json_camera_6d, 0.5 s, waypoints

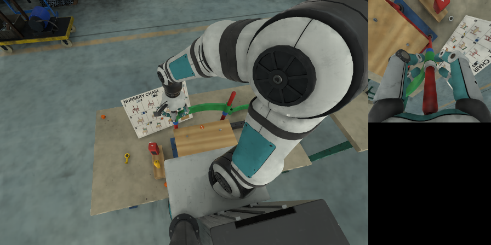R -44 -46 735, 0 47 88, 0 -88 47, 45, tips 0 -30 146, 29 -10 146, 18 25 146, -18 24 146, -29 -9 146. Base. Head -12 62. Camera 1033, 0 -47 -88
{"arm": {"position": [-0.044, -0.046, 0.735], "rotation": [-1.000, -0.002, -0.001, 0.001, -0.883, 0.469], "gripper": 0.045, "thumb": [0.000, -0.030, 0.146], "index": [0.029, -0.010, 0.146], "middle": [0.018, 0.025, 0.146], "ring": [-0.018, 0.024, 0.146], "little": [-0.029, -0.009, 0.146]}, "base": [0.000, 0.000, 0.000], "head": [-0.210, 1.082]}

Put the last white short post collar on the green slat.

{"arm": {"position": [-0.045, -0.060, 0.709], "rotation": [-1.000, -0.002, -0.001, 0.002, -0.883, 0.469], "gripper": 0.046, "thumb": [0.000, -0.031, 0.146], "index": [0.030, -0.010, 0.147], "middle": [0.018, 0.025, 0.146], "ring": [-0.018, 0.025, 0.147], "little": [-0.030, -0.010, 0.146]}, "base": [0.000, 0.000, 0.000], "head": [-0.208, 1.082]}
